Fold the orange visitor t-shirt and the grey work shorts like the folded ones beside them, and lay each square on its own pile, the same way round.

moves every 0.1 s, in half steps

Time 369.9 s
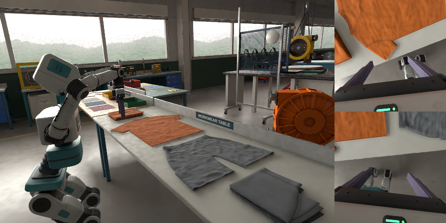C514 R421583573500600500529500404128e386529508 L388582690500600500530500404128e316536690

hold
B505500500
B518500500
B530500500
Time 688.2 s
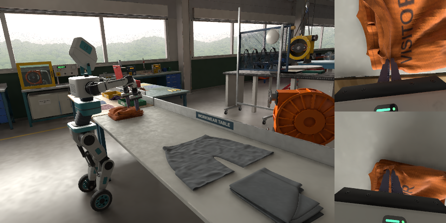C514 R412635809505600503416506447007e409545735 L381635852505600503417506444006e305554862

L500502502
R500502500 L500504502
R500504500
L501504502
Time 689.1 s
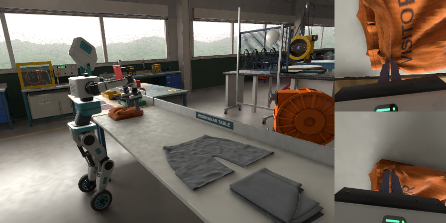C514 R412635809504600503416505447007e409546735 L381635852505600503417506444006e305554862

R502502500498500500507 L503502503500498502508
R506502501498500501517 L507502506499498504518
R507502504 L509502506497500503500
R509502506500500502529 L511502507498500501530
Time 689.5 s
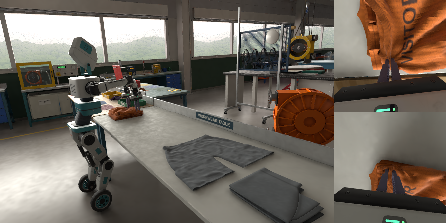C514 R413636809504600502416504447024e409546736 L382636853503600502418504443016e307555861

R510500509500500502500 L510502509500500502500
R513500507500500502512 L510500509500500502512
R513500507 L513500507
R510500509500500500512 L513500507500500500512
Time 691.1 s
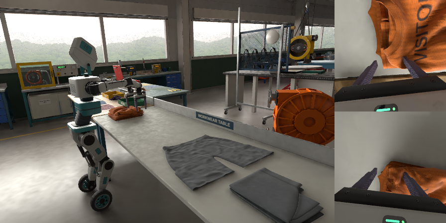C514 R421635815502600501416503447096e405550742 L390635859502600501418503443096e314557856

hold
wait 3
R500492500 L500492500
R500482500500500500503 L500482500502500500503
R498466500 L498466500
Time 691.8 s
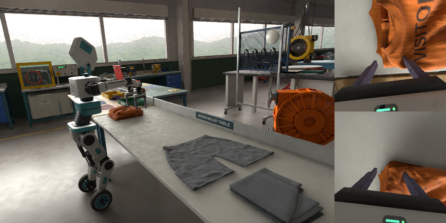C514 R421633814503600501416503446096e405549742 L390633859502600502418503443096e314556856

R498452500500500500506 L499452498500502500507
R496442499 L497442497e495464503
R491438496500500502505 L493438494500502502512e491462502
R483436492 L488438491
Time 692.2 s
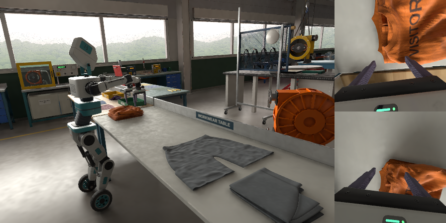C514 R420620814502600501416502447107e406543740 L389620858502600502417503444108e313549857

R476436490500500502505 L480440487500502502504
R466440488 L474444481
R460442485498502501505 L469446476498502501505
R454446479 L463448473
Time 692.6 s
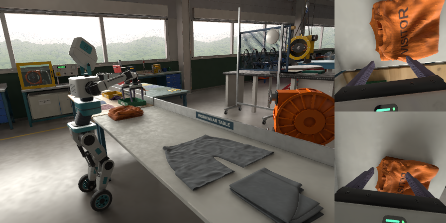C514 R412607811501600500415501447117e407535736 L383608853502600501416502445117e308543859

R446448477500500502504 L458450470500502502505
R438450473 L451454464499504504500e467472511
R437454473500500502504e495458476 L447458461500504502503e464474512
R438462473 L449468463e467482511
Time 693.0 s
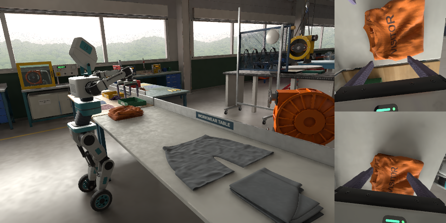C514 R399596805501600501415501447125e407526730 L372598845501600502415502447125e300538862

R446470477 L458476468498500501500e473486508
R459480482498500501500 L469484476497500503500
R474488488 L481490485
L491498494
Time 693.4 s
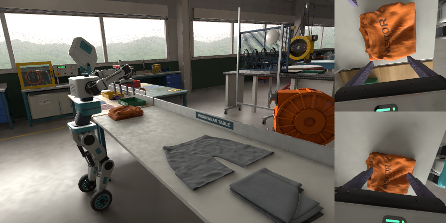C514 R391592801501600500415501447125e406521728 L366595841500600501415500447125e296535863

L499500498
hold
hold
R498502500500500500497 L500500500500502500497
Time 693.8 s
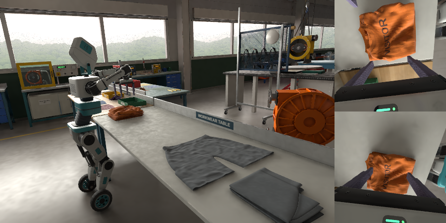C514 R391592801500600500415500447125e406521728 L366595841500600500415500447125e296535863

R499504498 L497504503
R501508496500500500487 L495506505500500500500
R501510494 L495508505500500500490
R499510494 L495508505
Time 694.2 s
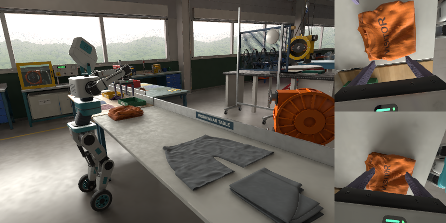C514 R391594800500600500415500447112e406521727 L365596842500600500415500448112e295536864

R499508494 L494508507
R499510494 L494508507
R501510494 L495508505
R501510494 L495510505
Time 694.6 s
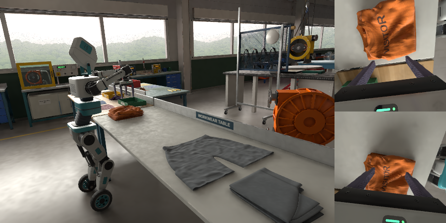C514 R391596799500600500415500447112e407522726 L364598843500600500415500448112e293537865

R499510494500500500484 L495510505500500500484
R499510494 L495508505
R501510496 L494508507
R501510496 L495510505
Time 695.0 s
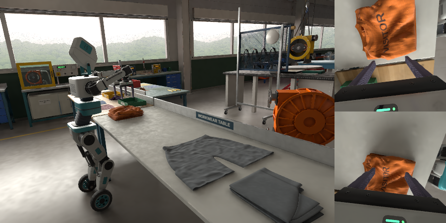C514 R391598798500600500415500447098e408523725 L363600844500600500415500448098e292538865

R499510494 L495510505
R499510494 L495508505
R501510494 L495508505
R501510496 L495508505
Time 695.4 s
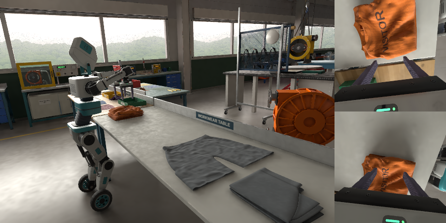C514 R391600797500600500415500447096e409524724 L362602845500600500415500448096e290539866

R499510496 L495508505
R499510496500500502483 L495510503500500500483
R501510496 L497510503
R501510496 L497510503
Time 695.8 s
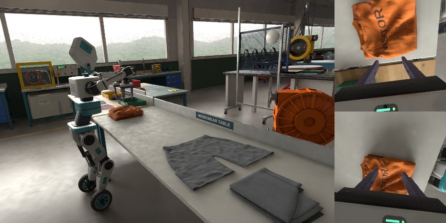C514 R391603796499600500415499447079e409525724 L361604846500600500415500448079e289540866

R499510496 L497510505
R499510496 L495508503
R501510496 L495508503
R501510496 L497510503
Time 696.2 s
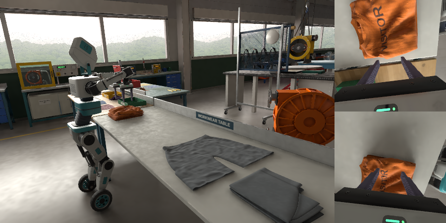C514 R391605795499600500415499447079e410526723 L360606847500600500415500448079e288541867

R499512496 L497510503
R499512496 L497510503
R501510496500500500483 L495510503500500500484
R501510496 L497510503
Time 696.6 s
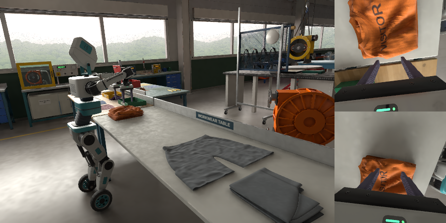C514 R391607794499600500415499447079e411527723 L359608847500600500415500448079e287543867

R501512496 L497510503
R500512498 L497510503
R499510498 L498510501
R499510498 L498510501
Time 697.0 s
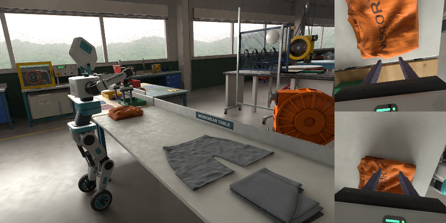C514 R391610793499600500415499447062e411528723 L359610848500600500415500448063e287544867

R500510498 L497510503
R500510498 L497510503
R501512496 L498510501
R501512496500500500484 L498510501500500500483
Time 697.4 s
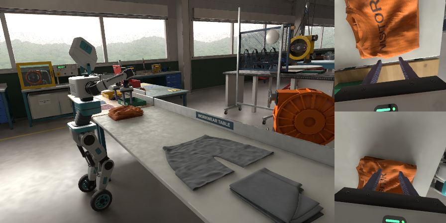C514 R391612793499600500415499447062e412529722 L358612848500600500415500448063e286545868

R500512498 L498512501
R500512500 L500512502
R498512500 L500510502
R500510498 L500510500
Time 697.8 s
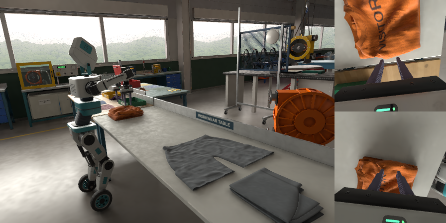C514 R391615792499600500415499447046e412530723 L358615849500600500415500448046e286546868

R500510498 L498510500
R500510500 L500510500e500500500
R500512500 L500510502e500500500
R500512500 L500510502e500502500
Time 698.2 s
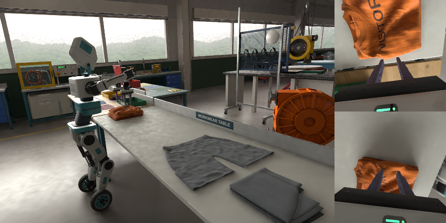C514 R391617792499600500415499447046e412531723 L358617849500600500415500448046e286546868

R499512498 L498512501e496502501
R499510498 L498512500
R500510500 L500510498
R500512500 L502512499
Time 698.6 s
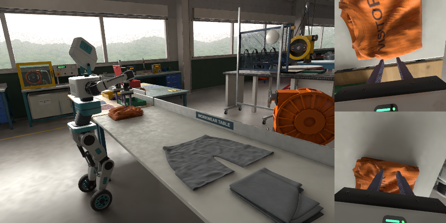C514 R391620792499600500415499447046e413533723 L358620849500600500415500448046e285547868

R500512502 L502512500
R500512500 L500510500
R502512500 L500510500
R500512500 L500512498
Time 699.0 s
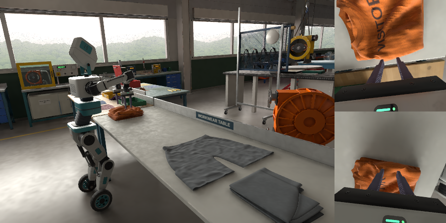C514 R391622792499600500415499447046e413534723 L358622849500600500415500448046e286548868

R500510500 L500512498
R498510500 L500512500
R500512502 L500512500
R500512502 L500510498
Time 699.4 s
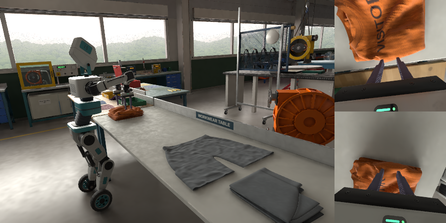C514 R391625792499600500415499447046e413535724 L358625849500600500415500448046e286549868

R500510502 L500510498
R500510502 L500510498
R500512500 L500512498
R500512500 L502512499
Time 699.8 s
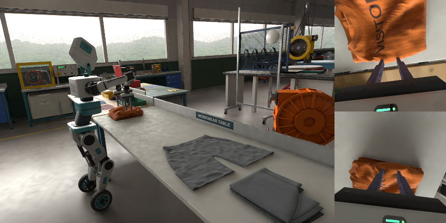C514 R391627793499600500415499447046e413537725 L358627848500600500415500448046e286550868

R498510500 L502512499
R498510501 L500510498
R500512502 L500510498
R499510504 L503510497
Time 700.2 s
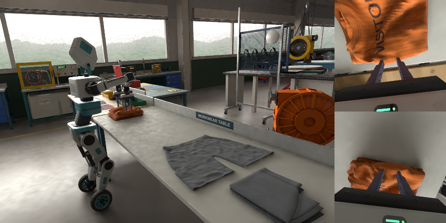C514 R390630793499600500415499447046e413538725 L358629848500600500415500448046e287551868

R499508504 L503510497
R497508505 L503510495
R497510505 L503510495
R497510505e496498507 L503508495
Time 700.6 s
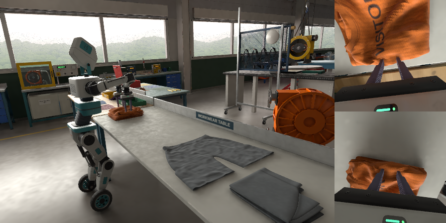C514 R390632794499600500415499447046e413539727 L359632847500600500415500448046e288552868

R497510505 L503508495
R497508505 L504508493
R497510505 L504510493
hold
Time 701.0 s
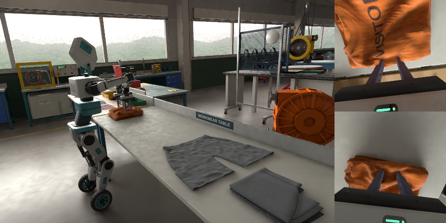C514 R389633795499600500415499447046e412539729 L360633845500600500415500448046e289553867

R500502502 L500502498
hold
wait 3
R500502500 L500504500
R500506500 L502508500
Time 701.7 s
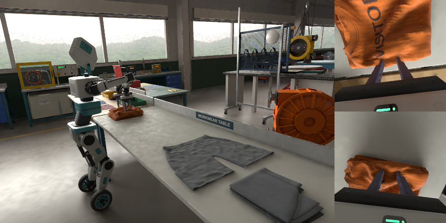C514 R389634795499600500415499447046e412539729 L360634845500600500415500448046e289554867

R500508500 L500510500
L500512500
R500504500 L500512500
R500506500 L500512500
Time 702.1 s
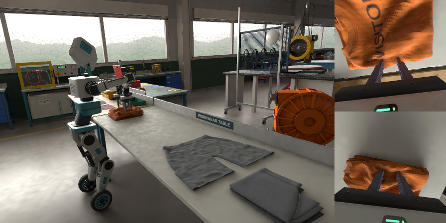C514 R389635795499600500415499447046e412540729 L360636845500600500415500448046e290555867

R500506500 L500512500
R500506500 L500512500
R500506500 L500510502
R500506502 L500510502
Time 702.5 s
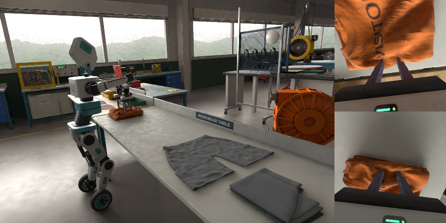C514 R389635795500600500415500447046e412541729 L360637845500600500415500448046e290555867

R500506502
R500508500500500500500 L500512500
hold
L498512501500500500500
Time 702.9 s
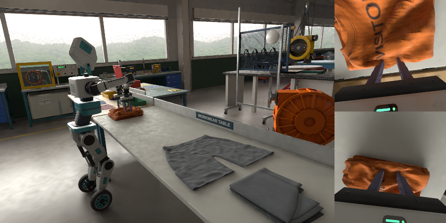C514 R389636795500600500415500447046e412541729 L360637845500600500415500448046e290555867

hold
hold
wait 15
R502498500 L500504502
R502490500500500500503 L500492502500500500503
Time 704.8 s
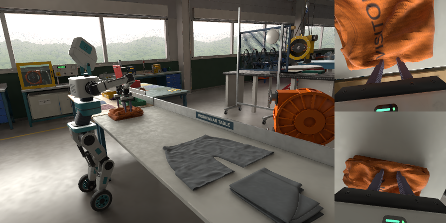C514 R389635795500600500415500447046e412541729 L360637845500600500415500448046e290555867

R500474500 L500474500
R500458500500500500511 L500456500502498500511
R501446502 L500442498
R501440502500500500517 L502436499500500502514
